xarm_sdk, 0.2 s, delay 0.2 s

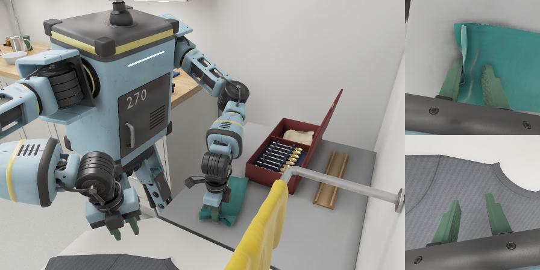R 305 -367 172, 1 21 -98, 71 69 15, 34. L 391 -66 13, -1 5 -100, -18 98 5, 27. Base. Camera 748 -717 750, -46 73 -50, 86 52 -2
right.set_servo_cartesian([304.5, -367.3, 171.8, 171.1, -7.9, 135.4])
right.set_gripper_position(265)
left.set_servo_cartesian([391.1, -66.0, 13.3, 177.0, -0.1, -169.6])
left.set_gripper_position(209)
base.move(0.0, 0.0, 0.0)

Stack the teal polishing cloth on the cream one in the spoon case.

right.set_servo_cartesian([304.6, -367.1, 172.0, 171.2, -7.9, 135.4])
left.set_servo_cartesian([390.4, -59.2, 11.7, 176.0, -0.2, -169.6])
left.set_gripper_position(146)
base.move(0.2, 0.0, 0.0)
